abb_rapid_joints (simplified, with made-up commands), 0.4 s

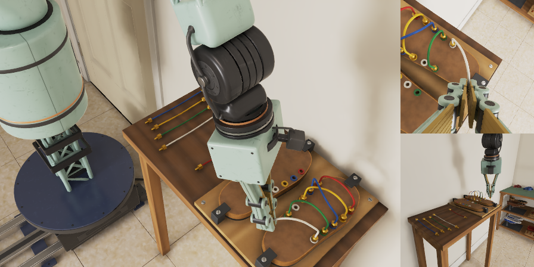R joints 83 43 107 10 13 -29, 140 -841 119, 7 -29 -95, -90 -43 6, 2. Torso joints 156. Base. Camera -177 -1022 760, 42 50 -75, 76 -65 0
MoveAbsJ [83.4,43.1,107.3,10.1,12.6,-29.0], v10, fine, tool0;
g_MoveTo 2.5;
Set_torso [156.3];
Set_base [0.0,0.0,0.0];

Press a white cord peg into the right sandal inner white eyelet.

MoveAbsJ [77.8,41.2,117.2,18.9,-6.9,-19.3], v150, fine, tool0;
g_MoveTo 0.1;
Set_base [0.1,0.0,0.0];
